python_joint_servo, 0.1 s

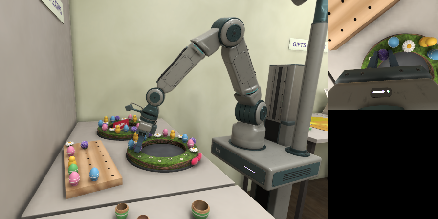R joints -17 30 -29 115 23 23 -3, 573 -72 54, 29 -12 -95, -38 -92 0, 29. Torso joints 465. Base. Camera 753 641 358, -37 -91 -19, -93 37 3
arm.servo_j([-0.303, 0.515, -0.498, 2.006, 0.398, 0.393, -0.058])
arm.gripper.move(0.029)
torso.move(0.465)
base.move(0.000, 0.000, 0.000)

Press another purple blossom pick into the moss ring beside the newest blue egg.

arm.servo_j([-0.307, 0.513, -0.503, 2.003, 0.394, 0.400, -0.055])
arm.gripper.move(0.044)
